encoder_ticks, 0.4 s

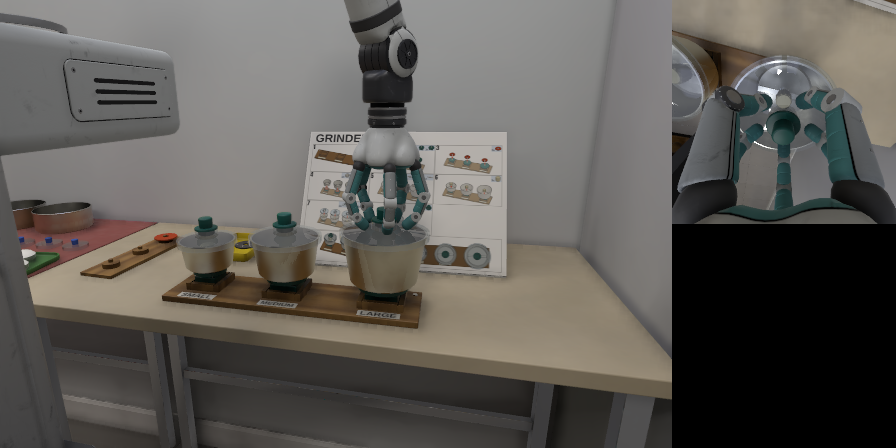R joints 36 39 113 0 28 93, 446 -283 159, 0 0 -100, -64 -77 0, 56, tips 0 -36 146, 34 -11 147, 21 29 147, -21 29 147, -34 -11 147. Torso joints 834. Base. Camera -237 -368 346, 93 23 -27, 24 -97 -1
2462,2495,3331,2051,2368,3111,56,0,-36,146,34,-11,147,21,29,147,-21,29,147,-34,-11,147,834,0,0,2048

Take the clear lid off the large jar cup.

2461,2498,3331,2051,2364,3112,49,0,-32,146,30,-10,147,19,25,147,-19,26,147,-30,-10,147,834,0,0,2048
